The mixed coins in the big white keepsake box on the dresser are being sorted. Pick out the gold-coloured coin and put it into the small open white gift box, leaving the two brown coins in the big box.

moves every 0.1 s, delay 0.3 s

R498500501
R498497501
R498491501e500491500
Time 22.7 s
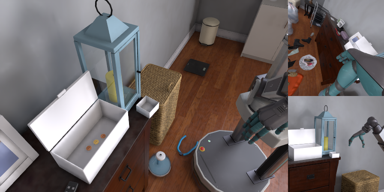C547 R597649348499600500405499470093t515490622i521603619m504605623r487605619l472601598e630617376

R499484501e500484500
R499477501e500477500
R498473501e500473499
R498472501e500472499
R498475501e500475499
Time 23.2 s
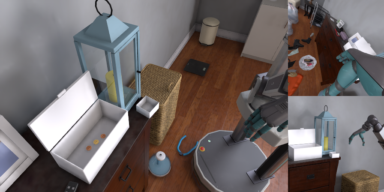C547 R597641348499600500405499470093t515490622i521603619m504605623r487605619l472601598e630611376

R498477501e500477499
R498477501e500477499
R499478501e500478500
R499484501e501484499
hold
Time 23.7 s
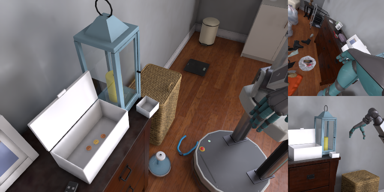C547 R597629348499600500405499470093t515490622i521603619m504605623r487605619l472601598e630597376

hold
R498499501
hold
hold
hold
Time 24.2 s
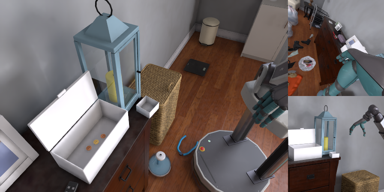C547 R597625348499600500405499470093t515490622i521603619m504605623r487605619l472601598e630593376

Ri499500500m500496501r500499500
Ri497500500m500479500r500485503l500495503
Ri496500500m501449487r500456498l502473507
Ri496500500m502442471r503435474l506447497
Ri497500500m502458470r504445459l509441476
Rm501481480r504471466l507460469
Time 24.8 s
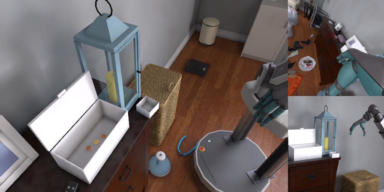C547 R597625348499600500405499470088t515490622i519603619m504581623r487588622l472593603e630593376

Rm501494492r502491480l505483474
Rm500496493r500498493l502495488
R497500501t500501500i500499500m500498494r500499495l502498494
R488503502t500505500i500496501
R477507504499501500500t500508500i500493502
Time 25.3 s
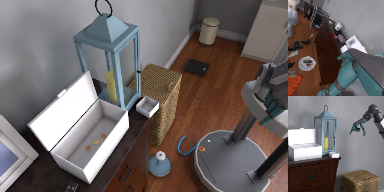C547 R597625348499600500405499470066t515490622i516603619m506537590r491532580l481533573e630593376

R464512506499503500500t500510500i499491503
R454515508499504499500t500510499i499491502
R448517509499504500500t500509501i500483502m500499499r500499498l501500499
R446517509498503500500t499500500i500496500m500499500r500500499l501500500
R445518509498503500500t500501500
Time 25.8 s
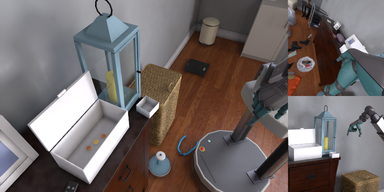C547 R584630350500600499404500473050t515501622i515593621m506537587r491532579l482532571e619597377

R445518510499504501500t500507499i500497500m501500500
R445518510499504501500t501524498i501477499m501499496r500499496l501500497
R445518509498504501500t500499500i500502500m500501500r500500499l500500501
R445518509498504501500t500493499i500510499r500500501
R445518509499504501500r500500502
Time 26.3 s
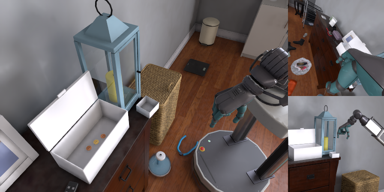C547 R553640354501600497402500480024t515517621i516575622m507536585r492531577l482532569e596604380

R445518510499504501500m500500501
R445519510499504501500
R445519509498504501500
R445518509498504501500
R446518509499504501500
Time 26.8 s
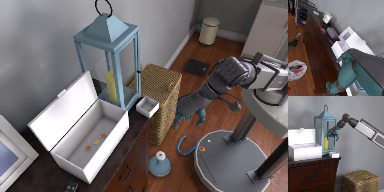C547 R528648358500600495401500486043t515506621i515590621m506537587r492531579l482532571e572612382

R446519509499504500500
R446519509498504500500
R446519509498503501500
R446519509499503501500
R446519510499504501500
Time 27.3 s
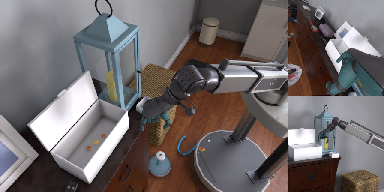C547 R497659362501600492400500493043t515505621i515590621m506536587r492531579l482532571e546619384

R449518509499504501500
R453517508499503501500
R463513506499503501500
R473509504
R486504502
